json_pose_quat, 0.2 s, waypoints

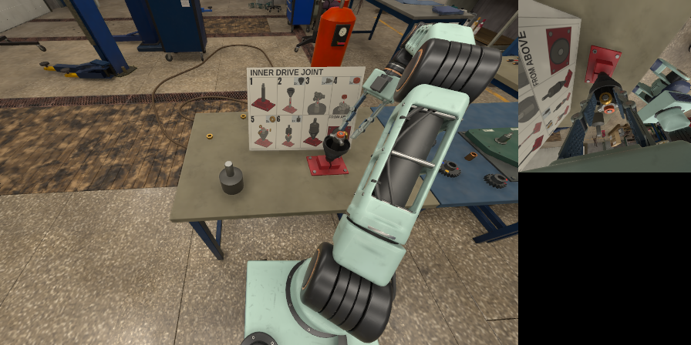R 508 -185 169, -29 44 -85, -84 -55 1, 41. Base. Head 0 53. Camera -5 135 589, 61 0 -79, 0 -100 0
{"arm": {"position": [0.508, -0.185, 0.169], "rotation": [0.127, -0.846, 0.457, 0.243], "gripper": 0.041}, "base": [0.000, 0.000, 0.000], "head": [0.000, 0.918]}

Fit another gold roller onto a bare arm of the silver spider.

{"arm": {"position": [0.505, -0.184, 0.189], "rotation": [0.124, -0.845, 0.462, 0.240]}}
